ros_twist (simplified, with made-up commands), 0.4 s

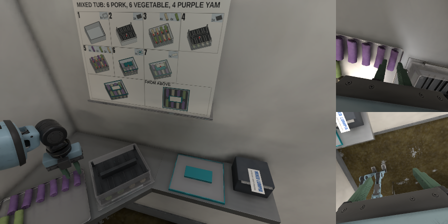R 329 -362 1023, 0 0 -100, 0 -100 0, 110. L 430 466 848, -2 0 -100, 70 -72 -1, 28. Base. Head 14 35. Camera 170 21 1388, 80 20 -57, 24 -97 0

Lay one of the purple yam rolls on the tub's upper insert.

right_twist: {linear: {x: 0.000, y: 0.000, z: 0.000}, angular: {x: 0.00, y: 0.00, z: 0.00}}
right_gripper: {position: 0.110}
left_twist: {linear: {x: 0.000, y: 0.000, z: -0.017}, angular: {x: 0.00, y: 0.00, z: 0.00}}
left_gripper: {position: 0.028}
cmd_vel: {linear: {x: 0.000, y: 0.000}, angular: {z: 0.000}}
head: {pan: 0.00, tilt: 0.00}
